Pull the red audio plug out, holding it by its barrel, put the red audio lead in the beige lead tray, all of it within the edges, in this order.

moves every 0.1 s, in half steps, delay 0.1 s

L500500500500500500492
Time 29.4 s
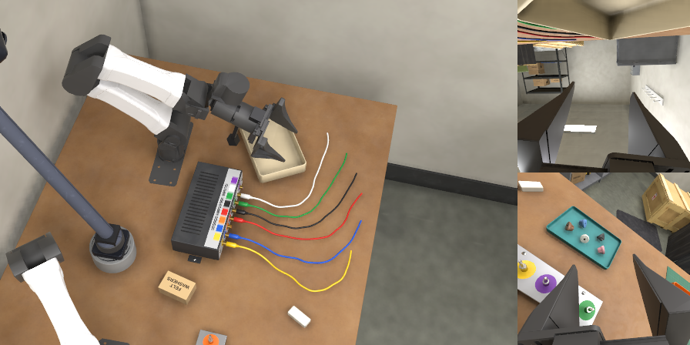C556 R476847354588547500533439428075 L521849502589533470540472587075

L494500489501498507500
L483500473501494520483
L472496456501490530500
L466490448502488537488
L461488442503486542500
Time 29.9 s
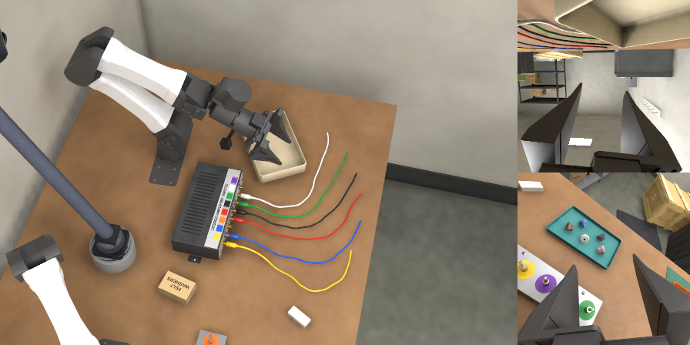C556 R476847354588547500533439428075 L517850496585545473540477589046

L457488437504484546488
L453488432503482549500
L449492428505482550491
L447496425505482550500
L446500423505484550496
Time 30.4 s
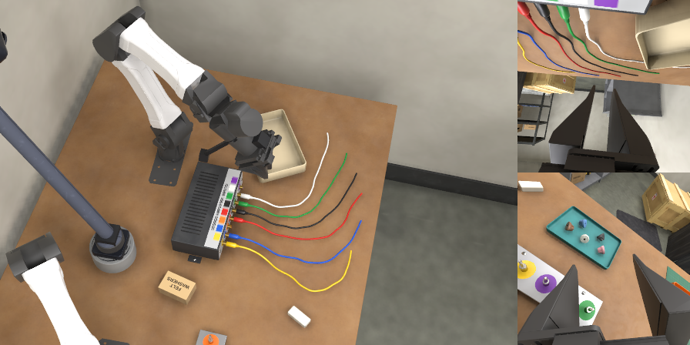C556 R476847354588547500533439428075 L506849481564575484536490593023

L447506427503484549500
L453512432504484546500
L457518440503486542500
L463518445502488537500
L472514459501492527500
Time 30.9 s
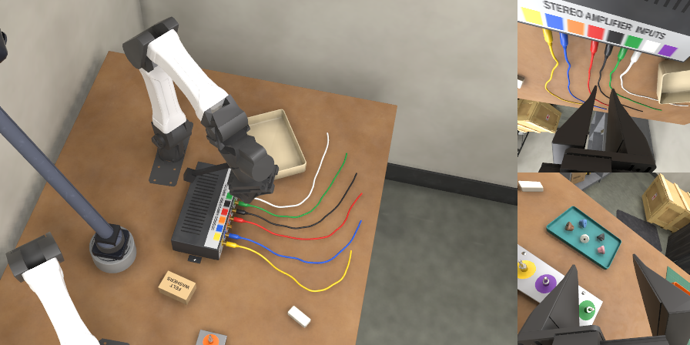C556 R476847354588547500533439428075 L495852466534594492526498596019

hold
hold
L497498493500500503500
hold
L498498494
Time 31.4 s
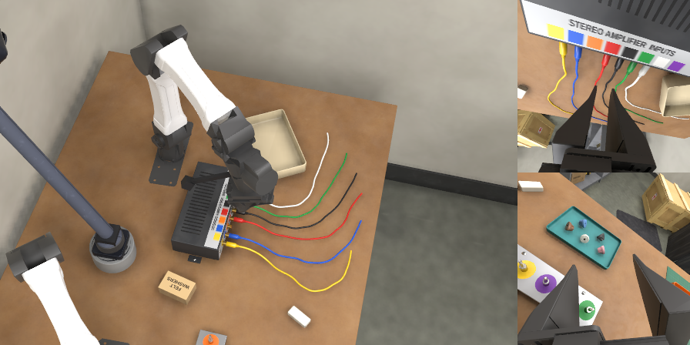C556 R476847354588547500533439428075 L492853462526596494524499597019

L495508497500502503500
L492522496501504504500
L487540497501506504500
L486556501505508506500
L484558503505510506500
L487554500505510506500
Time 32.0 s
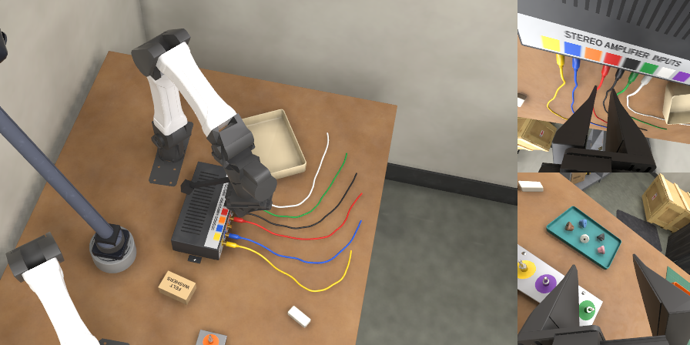C556 R476847354588547500533439428075 L491858462525597494526499597019

L489540499
L493524498
L494512499500504503500
hold
hold
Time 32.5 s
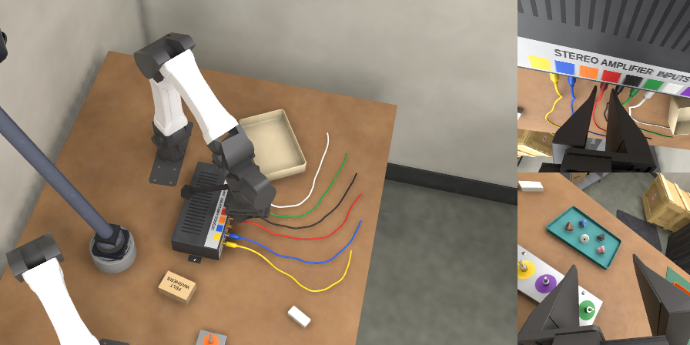C556 R476847354588547500533439428075 L490864462523597495529498596019

L494514499501502502500
L494522502501500502500
L494530502
L496534501501500502500
L496528501
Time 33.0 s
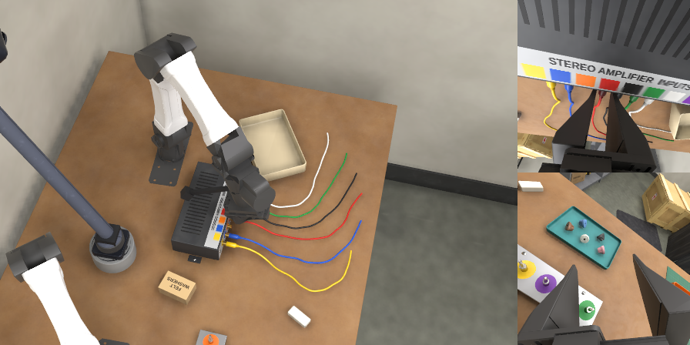C556 R476847354588547500533439428075 L490867462523597495529498596019

L496518501
hold
L497508500501500502481
hold
hold
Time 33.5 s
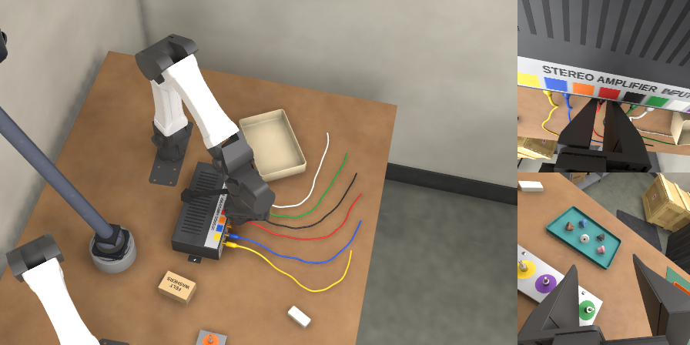C556 R476847354588547500533439428075 L490869462523597495529498596010

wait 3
L522500490497498490500
L548490477491496479500
L575478460485494469500
L602466445478492456500
L628454433472490446500
L650442422467488437500
L665432415463486429500
L679422409460482425500
L686416406458480423500
L691412405459480420500
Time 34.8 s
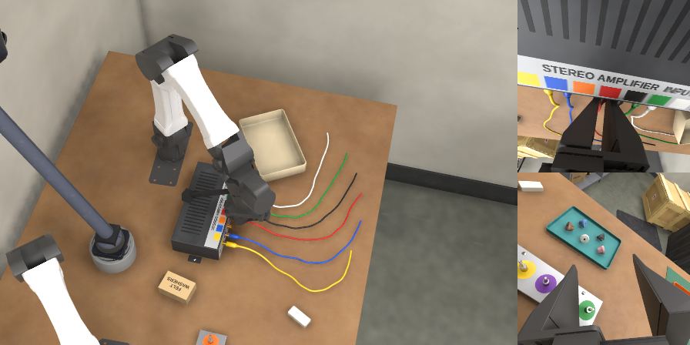C556 R476847354588547500533439428075 L492869462525597494529498596010

L657418417462484433500
hold
hold
hold
hold
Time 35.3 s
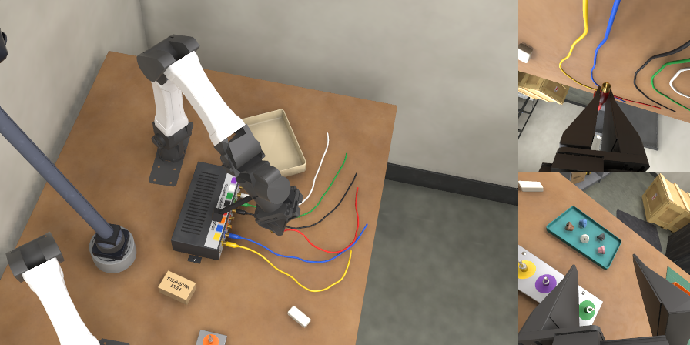C556 R476847354588547500533439428075 L514859450555581481522508597010

L513460500492498493500
L511428501488496494500
L511394504481496495500
L511376507477494493500
L510368515473494496500
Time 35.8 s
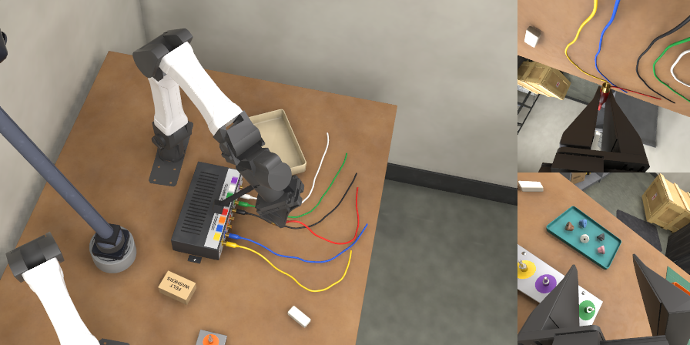C556 R476847354588547500533439428075 L515848451556579477521514597010

L506368523475496497500
L504370530477496498500
L500368538477496498500
L499368547481494495500
L498372558482492494500
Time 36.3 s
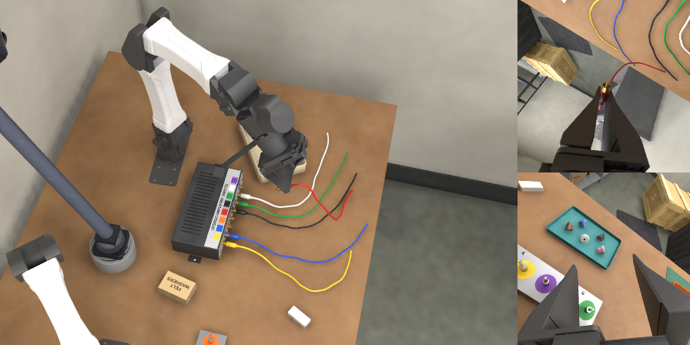C556 R476847354588547500533439428075 L517821457558574465517530594010

L497380572488490492500
L494392582491488489500
L489406594497486487500
L479420602501484486500
L469436608504484486500
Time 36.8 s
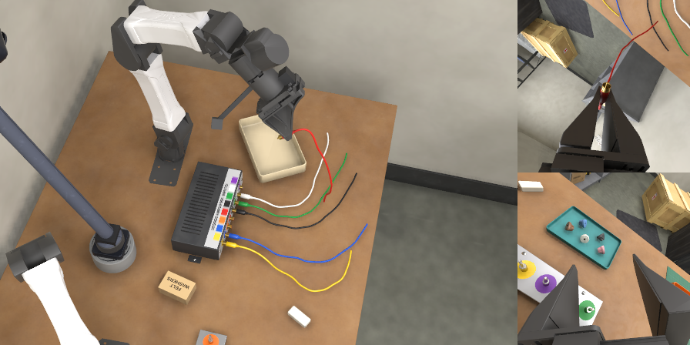C556 R476847354588547500533439428075 L517798475567567468510535593010

L459450608506482485500
L451462601509482485500
L448472591510484487500
L444484581514486491500
L447496571513486494500
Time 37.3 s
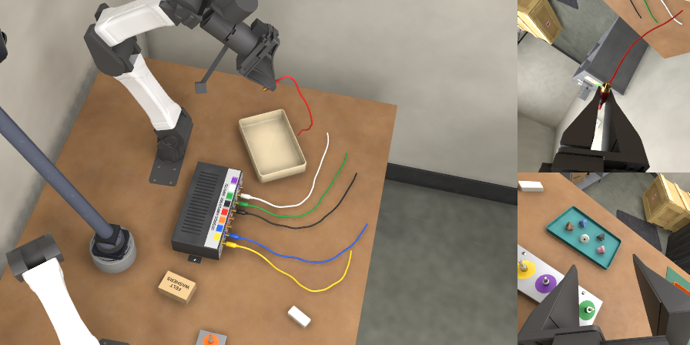C556 R476847354588547500533439428075 L508789498578561484498528596010

L450504559514490499500
L453506551513492500500
L456506541514494501500
L461508531511496501500
L469508522510498502500
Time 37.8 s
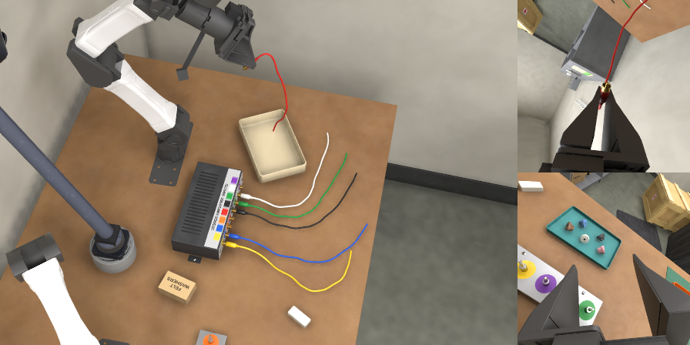C556 R476847354588547500533439428075 L498788511580559497491517598010

L475506520507498502500
hold
L491504505
hold
L494504499
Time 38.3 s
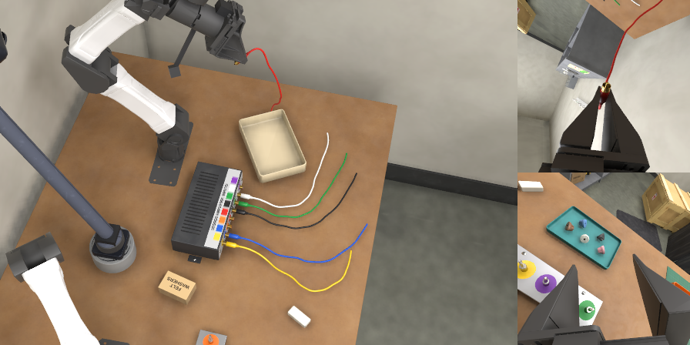C556 R476847354588547500533439428075 L495788514580560501489513598010

hold
hold
hold
hold
hold
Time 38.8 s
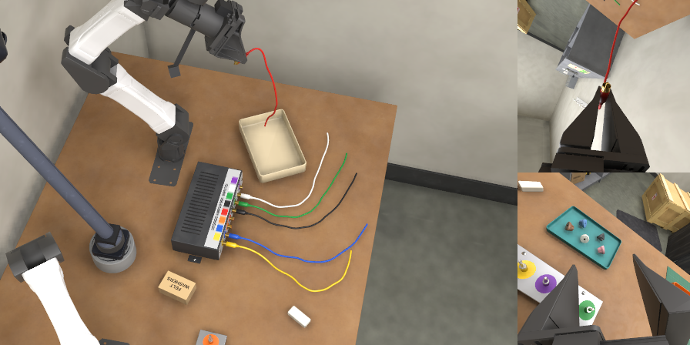C556 R476847354588547500533439428075 L495788514580559501489513598010

hold
hold
hold
hold
hold
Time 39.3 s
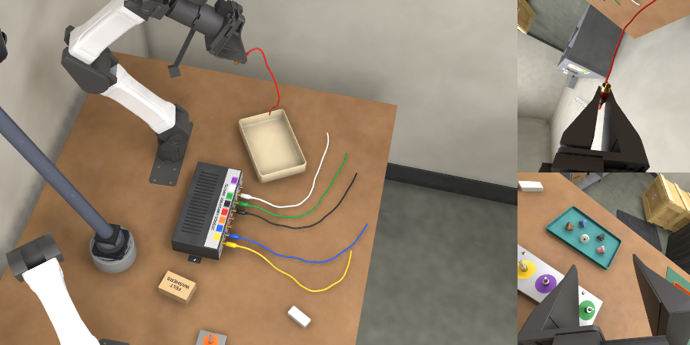C556 R476847354588547500533439428075 L495788514580559501489513598010

hold
hold
hold
hold
hold
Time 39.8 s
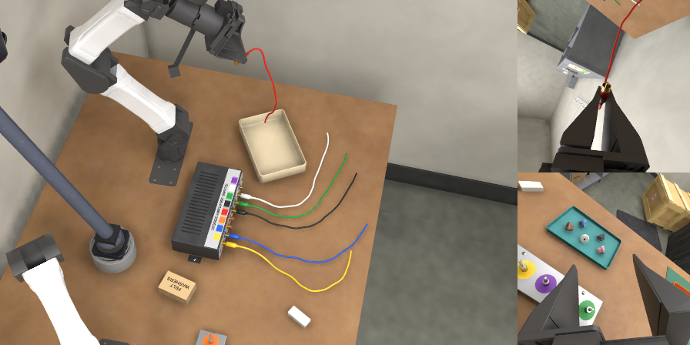C556 R476847354588547500533439428075 L495788514580559501489513598010

hold
hold
hold
hold
hold
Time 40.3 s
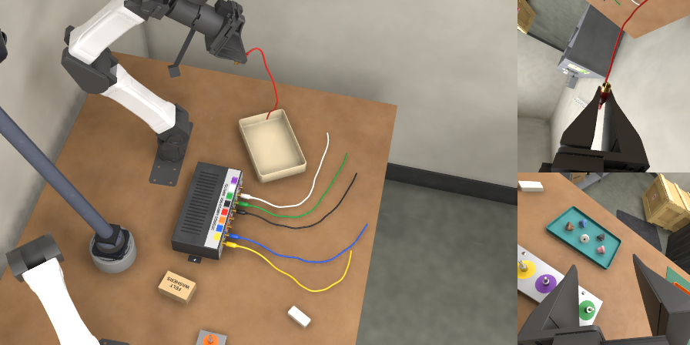C556 R476847354588547500533439428075 L495788514580559501489513598010

hold
hold
L502520506506504508500
L510538512513508516500
L518554519519512521500
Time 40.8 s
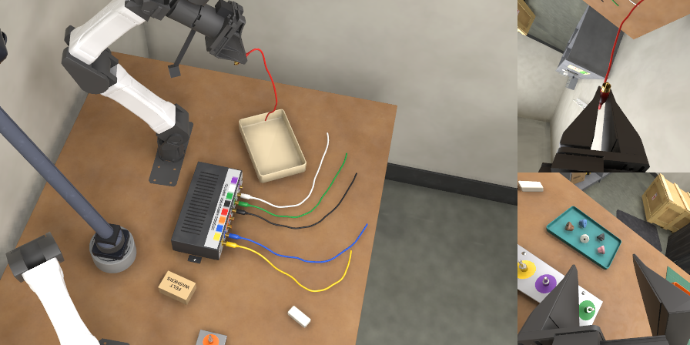C556 R476847354588547500533439428075 L495790515579561501490511599010

L523562522522514521500
L524570527525516518500
L521572529528520516500
L517576530530522515500
L512574531530524512500
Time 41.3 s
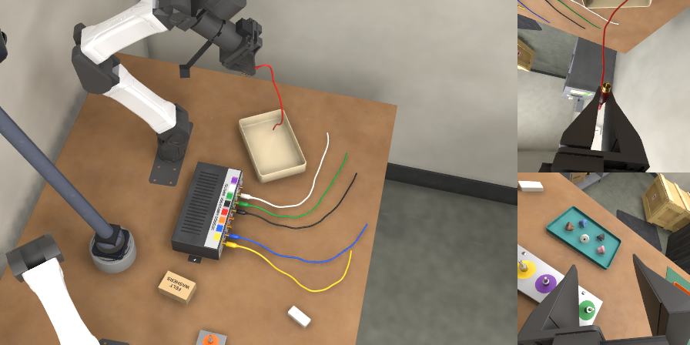C556 R476847354588547500533439428075 L499805520569572503504492600010

L508572532529526510500
L505570535529526507500
L505568529528528509500
L503570523528528509500
L505570519526530510500
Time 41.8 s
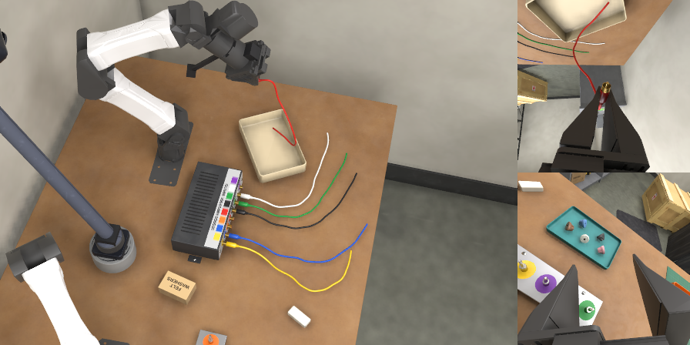C556 R476847354588547500533439428075 L500821526564577506526471592010

L505568516523530510500
L509568514523532510500
L509572511523530512500
L508578509521530514500
L509582508518530513500
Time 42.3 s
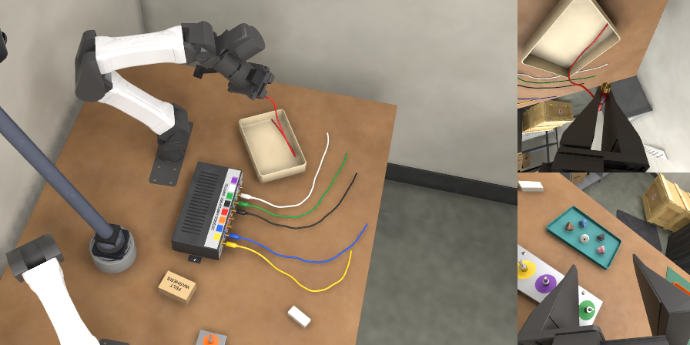C556 R476847354588547500533439428075 L502837529558581506550459576010

L513588507517528515500
L515590503514526517500
L517588496508522517500
L518582493505516516500
L518576491501510514500
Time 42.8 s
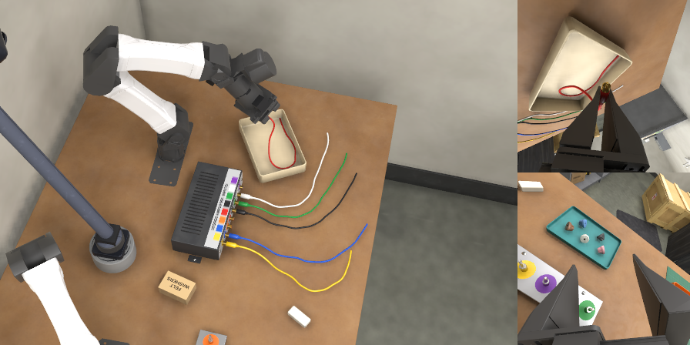C556 R476847354588547500533439428075 L505856530549587504569459560010

L514568489499504514500
L513562487497500513500
L510556484496498511500
L509548485496496508500
L506538488496494508500
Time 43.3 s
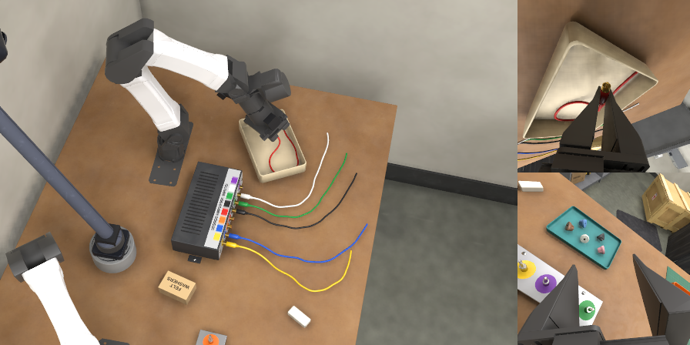C556 R476847354588547500533439428075 L509870527541591501573467560010

L502526490
L499516496
hold
hold
L499510496500500503510
hold
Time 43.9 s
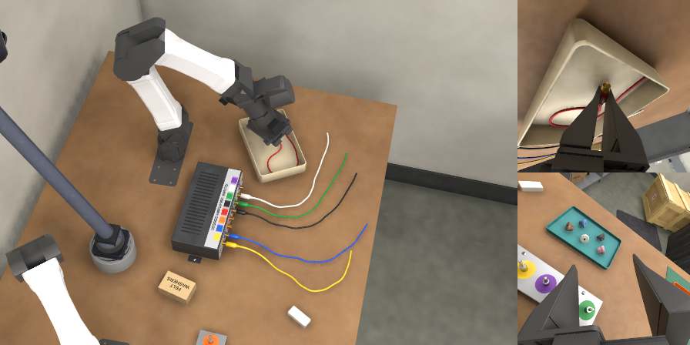C556 R476847354588547500533439428075 L509873526539592501573469562010

hold
hold
hold
L493498495
L493480495498500504503
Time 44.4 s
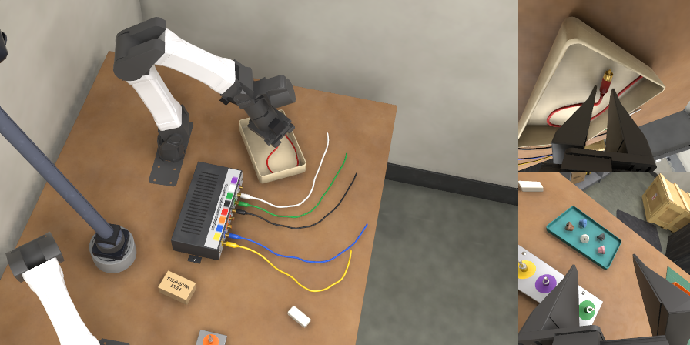C556 R476847354588547500533439428075 L510872526540592502572468561020

L492454496
L496430495499500496510
L498410494500502487500
L492404493501502482511
L482402494501500479500
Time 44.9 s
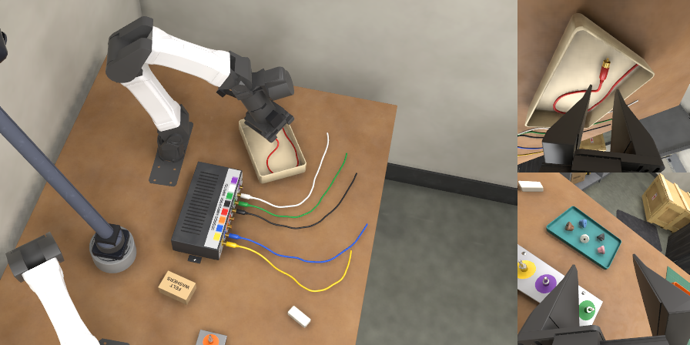C556 R476847354588547500533439428075 L508863526539592502572468561031

L478402495502500477508
L477410498504500479500
L480418501503500482500
L486444501501500486500
hold
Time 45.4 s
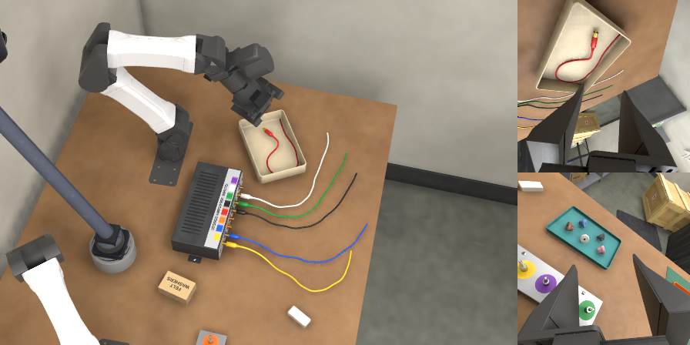C556 R476847354588547500533439428075 L504843525553585503567456560050

L496486501
L497490500502500499500
hold
hold
L500492500
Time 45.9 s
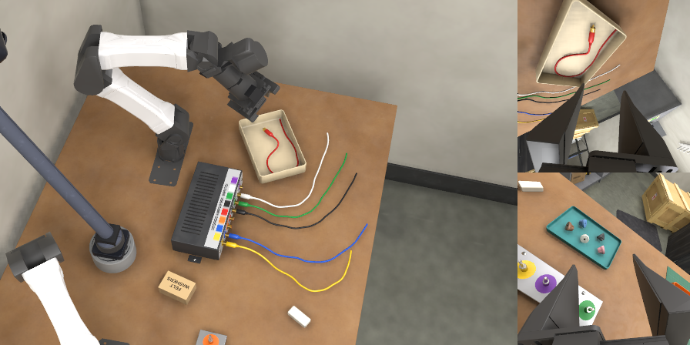C556 R476847354588547500533439428075 L503840525555583503565454560050

hold
hold
hold
hold
hold
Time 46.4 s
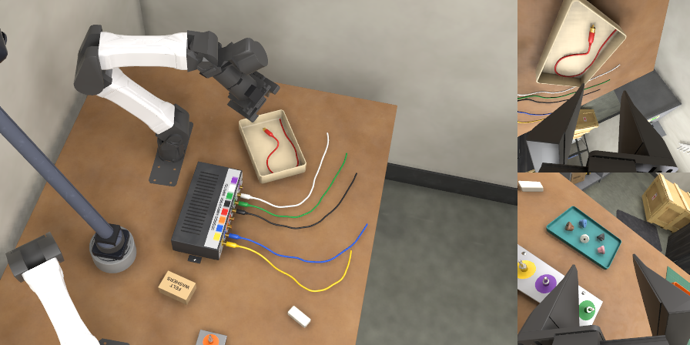C556 R476847354588547500533439428075 L503840525555583503565454560050

done
